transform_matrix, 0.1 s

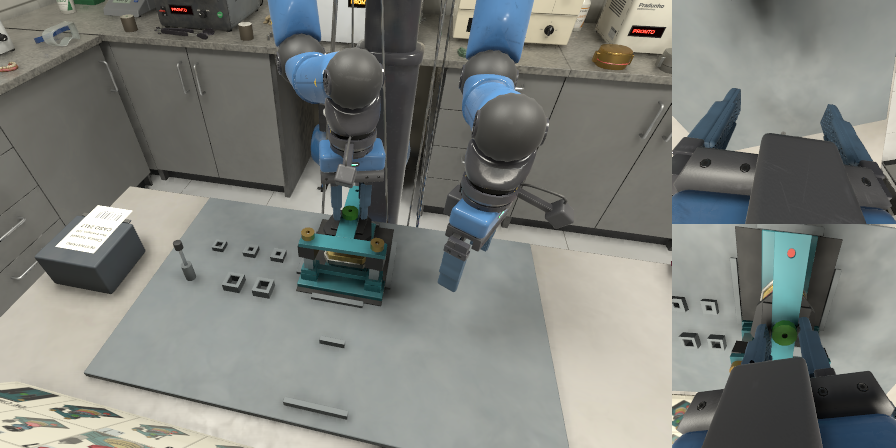R 467 6 1013, 0 0 -100, -27 96 0, 34. L 530 196 999, 0 0 -100, -88 47 0, 94. Base. Camera 958 93 1445, -71 -16 -68, -21 98 -1
right matrix: -0.962 -0.275 0.003 0.467 -0.275 0.962 -0.001 0.006 -0.002 -0.002 -1.000 1.013; gripper: 0.034
left matrix: -0.467 -0.884 0.001 0.530 -0.884 0.467 0.001 0.196 -0.002 0.000 -1.000 0.999; gripper: 0.094
base: 0.000 0.000 0.000

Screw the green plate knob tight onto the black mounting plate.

right matrix: -0.958 -0.288 0.003 0.467 -0.288 0.958 -0.001 0.006 -0.002 -0.002 -1.000 1.013; gripper: 0.018
left matrix: -0.467 -0.885 0.001 0.531 -0.885 0.467 0.001 0.196 -0.002 0.000 -1.000 0.999
